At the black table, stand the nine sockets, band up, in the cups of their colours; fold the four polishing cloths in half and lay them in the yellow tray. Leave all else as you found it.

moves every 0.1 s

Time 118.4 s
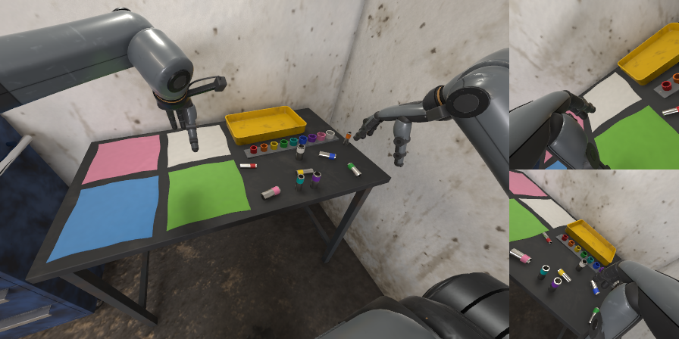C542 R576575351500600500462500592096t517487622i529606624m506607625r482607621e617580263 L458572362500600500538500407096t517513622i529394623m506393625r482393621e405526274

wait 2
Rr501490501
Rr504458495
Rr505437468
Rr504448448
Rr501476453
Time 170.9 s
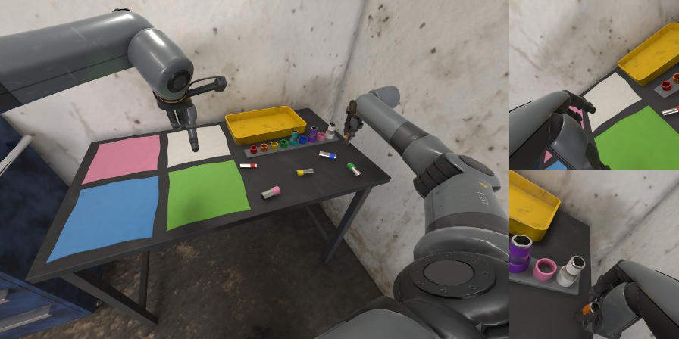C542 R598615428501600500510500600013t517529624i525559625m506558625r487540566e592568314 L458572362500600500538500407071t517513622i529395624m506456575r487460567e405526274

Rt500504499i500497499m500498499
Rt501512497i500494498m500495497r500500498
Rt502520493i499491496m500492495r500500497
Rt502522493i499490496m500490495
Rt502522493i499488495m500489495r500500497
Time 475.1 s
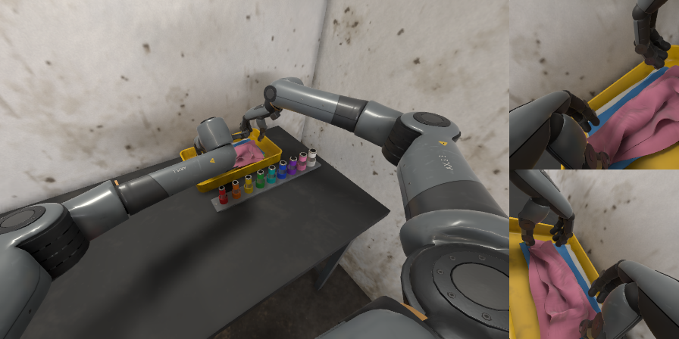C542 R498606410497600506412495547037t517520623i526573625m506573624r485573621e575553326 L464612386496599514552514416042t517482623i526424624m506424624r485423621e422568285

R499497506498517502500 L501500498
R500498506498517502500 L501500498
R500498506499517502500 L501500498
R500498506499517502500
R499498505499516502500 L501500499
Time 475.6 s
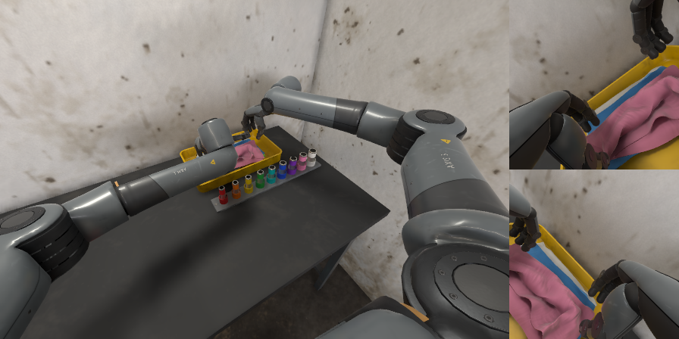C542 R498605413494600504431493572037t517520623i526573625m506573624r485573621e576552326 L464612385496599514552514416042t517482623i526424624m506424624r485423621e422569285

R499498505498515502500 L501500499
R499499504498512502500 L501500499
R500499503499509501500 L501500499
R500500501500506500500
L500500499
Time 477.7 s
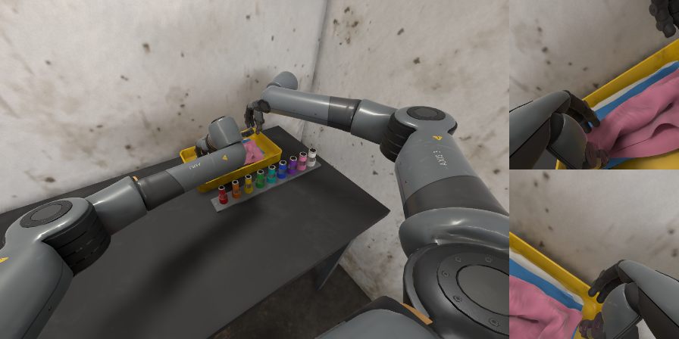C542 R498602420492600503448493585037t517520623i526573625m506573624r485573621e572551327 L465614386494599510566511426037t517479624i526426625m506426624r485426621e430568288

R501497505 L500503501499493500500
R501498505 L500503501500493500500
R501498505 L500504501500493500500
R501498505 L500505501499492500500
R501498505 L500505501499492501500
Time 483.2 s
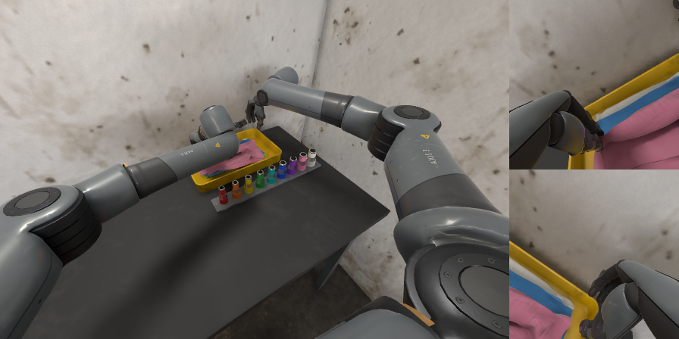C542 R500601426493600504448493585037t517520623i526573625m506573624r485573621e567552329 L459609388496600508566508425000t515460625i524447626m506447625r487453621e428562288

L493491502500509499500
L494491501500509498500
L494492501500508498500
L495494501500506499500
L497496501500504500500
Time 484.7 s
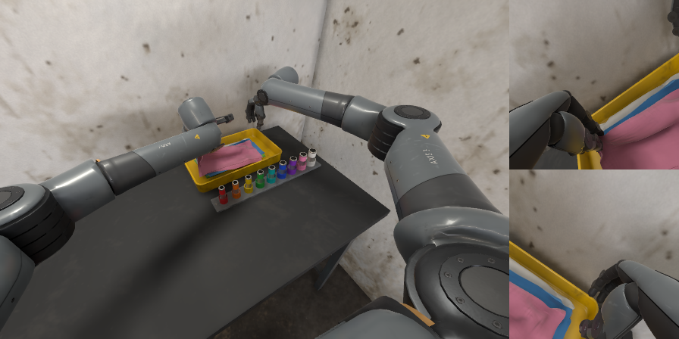C542 R500601426493600504448493585037t517520623i526573625m506573624r485573621e567552329 L454606392501600507553506415000t515460625i524447626m506447625r487453621e421559287

L493507509
L493508509
L493508509499500499500
L493509509
L493509509
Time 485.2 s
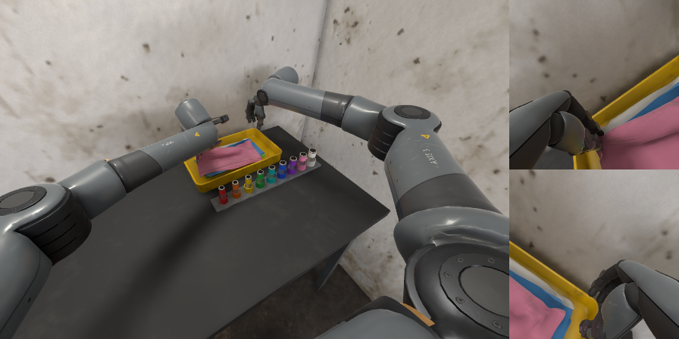C542 R500601426493600504448493585037t517520623i526573625m506573624r485573621e567552329 L451610397502600506553504415000t515460625i524447626m506447625r487453621e426561288

L493510508499501500500
L493509508
L493507507500500500500
L495506506
L496505504
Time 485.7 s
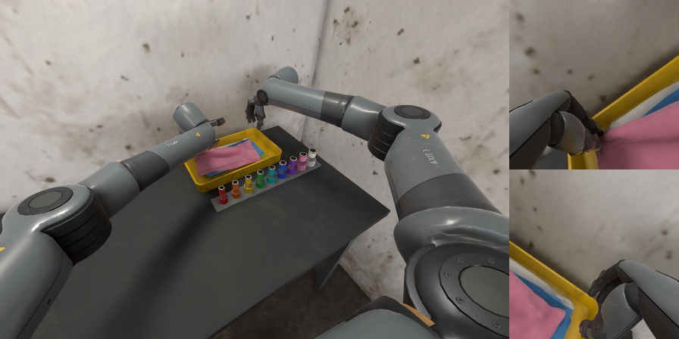C542 R500601426493600504448493585037t517520623i526573625m506573624r485573621e567552329 L447614400502600505552503415000t515460625i524447626m506447625r487453621e433563289

L497504503
L498502502
hold
hold
hold
Lt506464483i498521491m500509495r500498500
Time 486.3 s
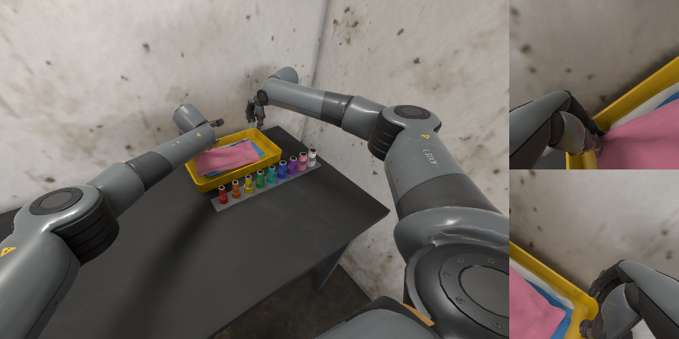C542 R500601426493600504448493585037t517520623i526573625m506573624r485573621e567552329 L446616402502600505552503415000t515460625i524447626m506447625r487452621e435563289

L500500499t504484493i500504498m500498498r499489501
L501500499t502509498i501488500m500488499r498480501
L501500499t502517499i502482500m500483500r498478500
L502500498t502523499i502481499m500484500
Lt500515500i501488499
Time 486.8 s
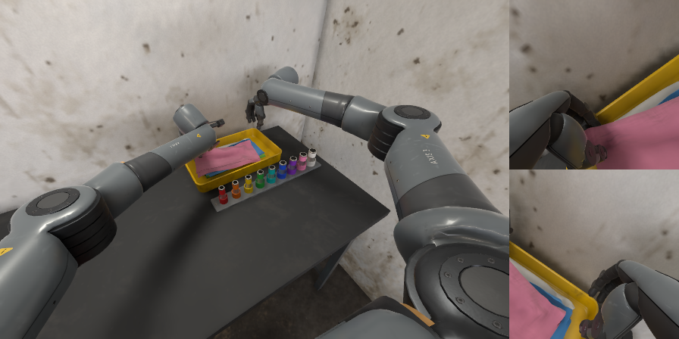C542 R500601426493600504448493585037t517520623i526573625m506573624r485573621e567552329 L447616401502600505552503415031t517477623i526429625m506429624r485429621e434563289

L501500498t500505500i500496499m500497500
L501499498
L501496498i500501500
L500492498
L500489499
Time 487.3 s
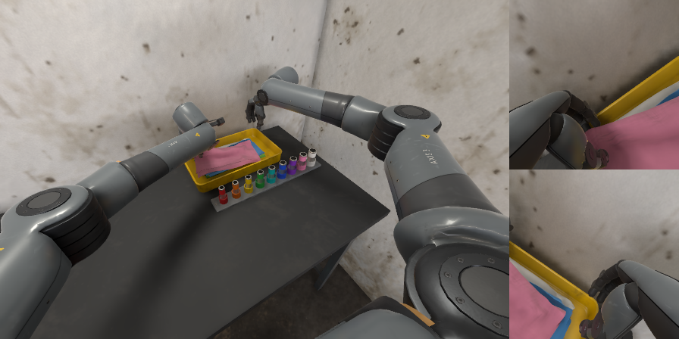C542 R500601426493600504448493585037t517520623i526573625m506573624r485573621e567552329 L447614400502600505552503415034t517479624i526428625m506428624r485428621e432563289

L501487499
L502485497
L502482495
L502481493
L504482490e485490497
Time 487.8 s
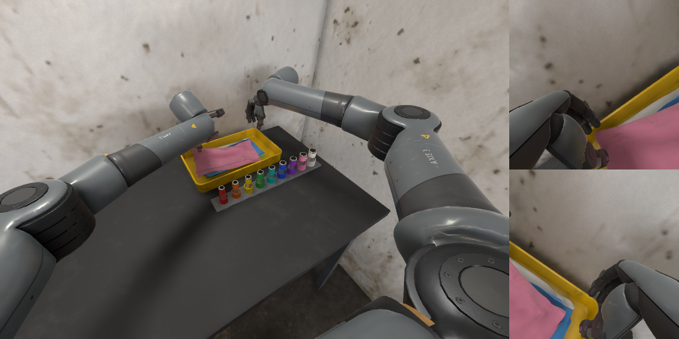C542 R500601426493600504448493585037t517520623i526573625m506573624r485573621e567552329 L448605398502600505552503415034t517479624i526428625m506428624r485428621e428559288

L507482485
L509483482
L509486479500500500500
L509489479
L506494487
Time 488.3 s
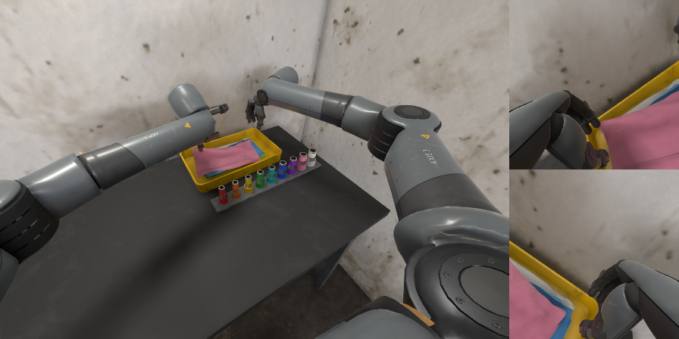C542 R500601426493600504448493585037t517520623i526573625m506573624r485573621e567552329 L453597388502600506552504415034t517479624i526428625m506428624r485428621e417556285

L502498495
hold
hold
R502495497t500497500i500503500m500503500r500504500 L499496496t500503500i500497500m500497500r500497500
R505489493t500491500i501509500m500509500r499509500 L499491490t500508500i501492500m500491500r499492500
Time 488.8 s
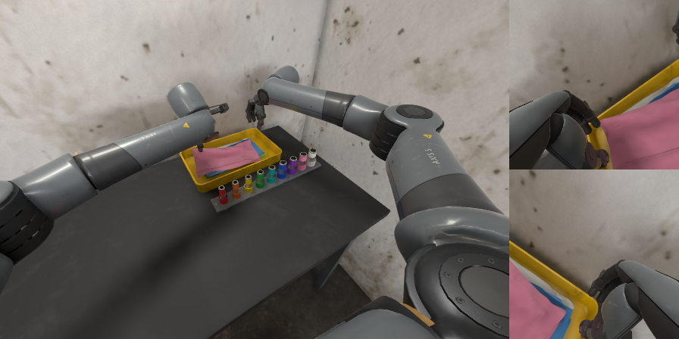C542 R500600425493600504448493585039t517519623i526575625m506575624r485575621e568551328 L453596386502600506552504415037t517480624i526426625m506427624r485426621e416556285

R508483490t500486500i501514500m500514500r499513500 L497486484501500501500t500514500i501487500m500486500r499487500
R509480487t500483500i502517500m500517500r499515500 L496483479t500517500i502484500m500483500r499485500
R511477485t500482500i501515500m500517500r498517499 L495481475t500518500i502482500m500483500r498483500e478490488
R514476482t500486500i501513500m500513500r499514499 L494480472501500500500t500515500m500485500r499485500e476489487
R516478480 L493481469501500501500t500510500i501491500m500491500e476494484
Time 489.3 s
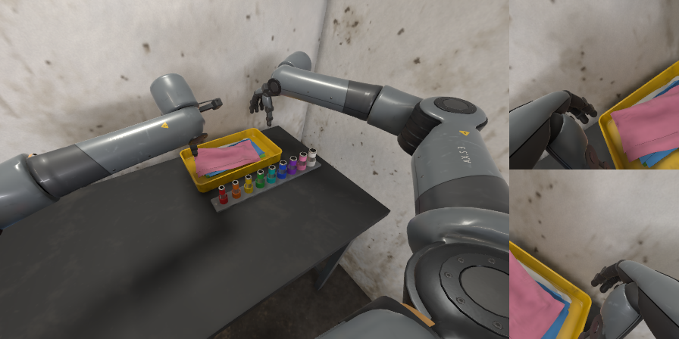C542 R506589417493600504448493585087t516495624i528598625m506598625r483598621e578546324 L450587374501600508552507415085t517504624i528403625m506402625r483403621e405552279

R517481479500500500500 L491484467e476496484
R517485478 L489489467500501500500
R517489477500501500500 L488491467500502500500
R518492476500501500500 L487493466500502500500
R518492476500501501500e523488479 L487494465499502500500
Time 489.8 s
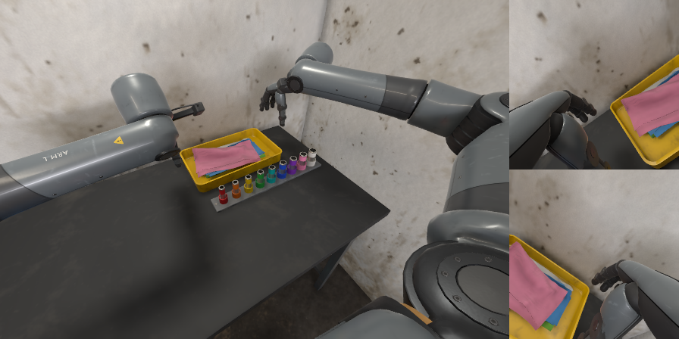C542 R516582405492600505449492586090t516494623i528600625m506600625r483600621e591541315 L444581356500600510550508414090t517507624i528400625m506400625r483400621e392552268

R518493476500501501500e522486477 L487494465499502501500
R519493476501501500500 L487494465500502501500
R519493476 L487495465500502500500
R518493476500501500500 L487494465500502500500
R518493476 L487494466500502500500
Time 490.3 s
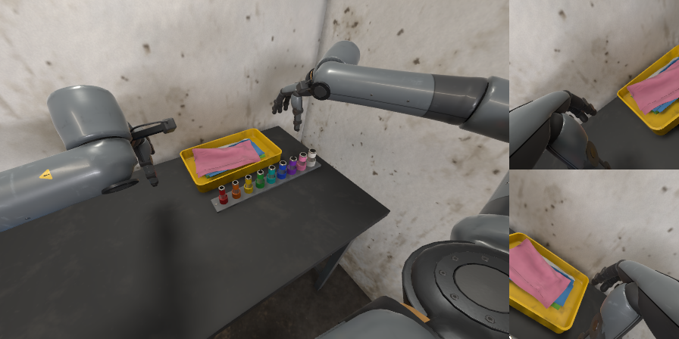C542 R526578392491599506451490587090t517494623i528600625m506600625r483600621e602534302 L437578338500599511547510412090t517507624i528400625m506400625r483400621e381551253

R519493476500501500500 L487494466500502500500
R517494479 L489495469
R514494481 L490495474499501501500
R511496486500500500500 L492497480499501501500
R508498490 L494497486500501500500
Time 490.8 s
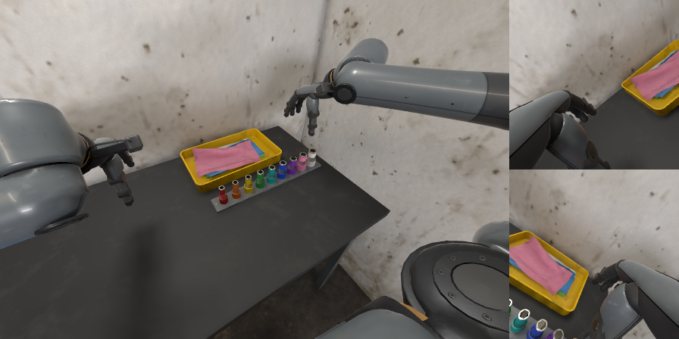C542 R533576382491599507452490587090t517494623i528600625m506600625r483600621e608529289 L431576324499599511544510411090t517507624i528400625m506400625r483400621e375548237

R504499495 L497499492
hold
hold
hold
hold
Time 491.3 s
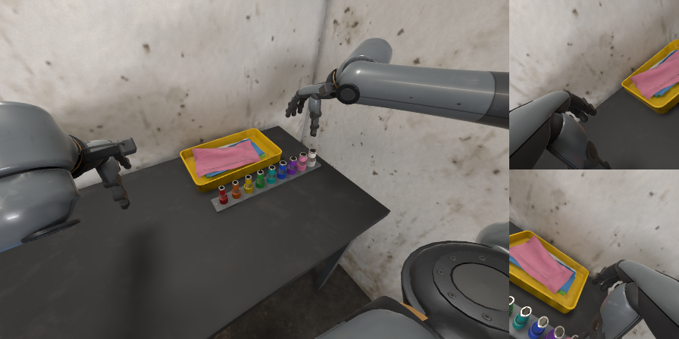C542 R534576381491599507452490587090t517494623i528600625m506600625r483600621e608528287 L431576322500599511544510411090t517507624i528400625m506400625r483400621e374548234

hold
hold
hold
hold
hold
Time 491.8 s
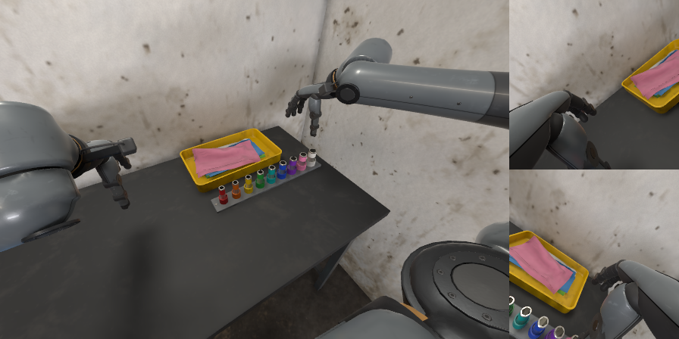C542 R534575381491599507452490587090t517494623i528600625m506600625r483600621e608528287 L431576322500599511544510411090t517507624i528400625m506400625r483400621e374548235

hold
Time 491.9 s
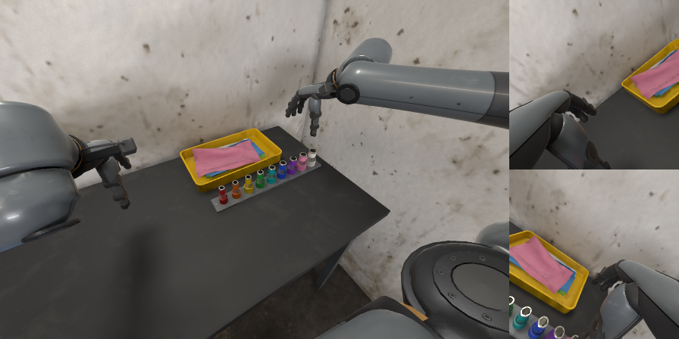C542 R534575381491599507452490587090t517494623i528600625m506600625r483600621e608528287 L431575322500599511544510411090t517507624i528400625m506400625r483400621e374548235

hold
hold
hold
hold
hold
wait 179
done
